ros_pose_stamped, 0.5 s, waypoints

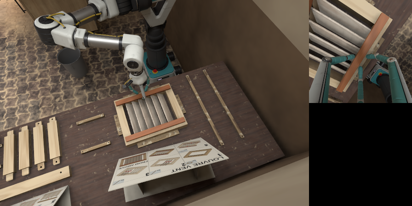R 499 -243 57, 0 0 -100, -100 -1 0, 43, tips 0 -28 200, 24 14 200, -24 14 200. Base. Camera 1004 -291 930, -44 10 -89, 32 95 -5
pose: {position: {x: 0.4987, y: -0.2431, z: 0.0570}, orientation: {x: -0.710, y: 0.704, z: -0.002, w: 0.001}}
gripper: {position: 0.0429}
thumb: {thumb_x: 0.0000, thumb_y: -0.0280, thumb_z: 0.1995}
index: {index_x: 0.0238, index_y: 0.0140, index_z: 0.1996}
middle: {middle_x: -0.0241, middle_y: 0.0140, middle_z: 0.1995}
base: {forward: 0.0000, left: 0.0000, turn_left: 0.000}

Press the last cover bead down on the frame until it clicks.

pose: {position: {x: 0.5163, y: -0.2397, z: 0.0697}, orientation: {x: -0.710, y: 0.704, z: -0.002, w: 0.001}}
gripper: {position: 0.0434}
thumb: {thumb_x: 0.0000, thumb_y: -0.0279, thumb_z: 0.1995}
index: {index_x: 0.0236, index_y: 0.0140, index_z: 0.1991}
middle: {middle_x: -0.0238, middle_y: 0.0138, middle_z: 0.1995}
